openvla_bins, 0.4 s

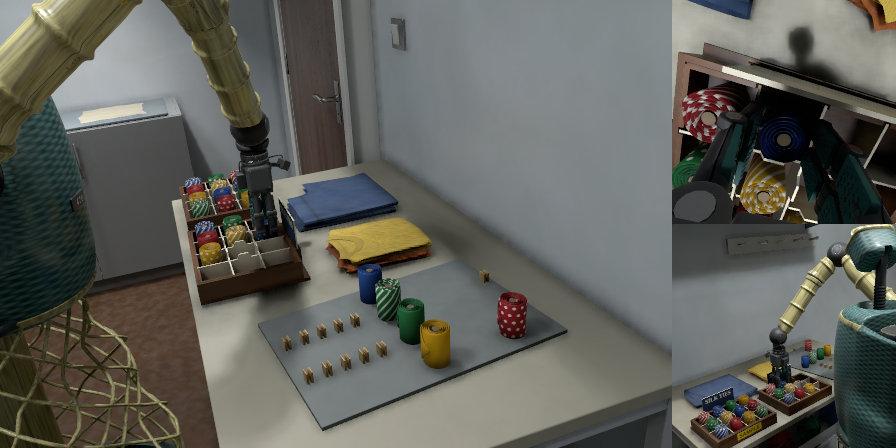R -170 -7 1390, 9 91 41, 29 37 -88, 48. Base. Camera 630, -9 -91 -41

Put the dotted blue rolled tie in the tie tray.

128 130 129 129 128 127 143 128 128 128
